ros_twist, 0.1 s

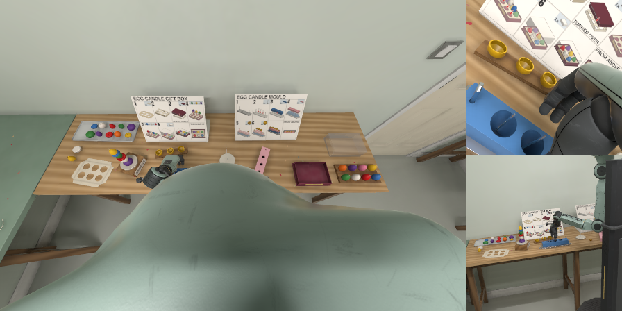R 471 232 888, -1 -2 -100, 98 -21 -1, 64, tips 19 14 149, 27 97 150, 5 97 150, -17 97 145. Base. Camera 90 -15 1714, 43 -10 -90, -23 -97 0

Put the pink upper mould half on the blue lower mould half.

twist: {linear: {x: -0.001, y: 0.001, z: 0.018}, angular: {x: 0.00, y: 0.00, z: 0.00}}
gripper: {position: 0.079}
thumb: {thumb_x: 0.000, thumb_y: 0.000, thumb_z: 0.000}
index: {index_x: 0.000, index_y: 0.010, index_z: 0.000}
middle: {middle_x: 0.000, middle_y: 0.000, middle_z: 0.000}
ring: {ring_x: 0.002, ring_y: 0.009, ring_z: 0.001}
cmd_vel: {linear: {x: 0.000, y: 0.000}, angular: {z: 0.00}}
